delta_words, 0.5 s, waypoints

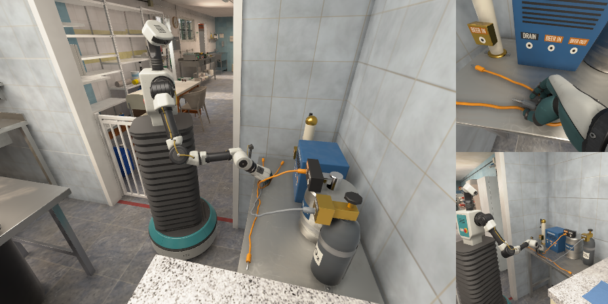R 203 695 940, 20 85 49, 92 0 -39, 15, tips 16 26 125, 15 69 125, 6 43 74, -10 40 66, -21 39 59. Base. Camera 711, 0 49 87, 100 1 0

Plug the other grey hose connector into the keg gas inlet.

R down 1 close 9t499505500i500493500m500500500r500500500l500500500 B500500500
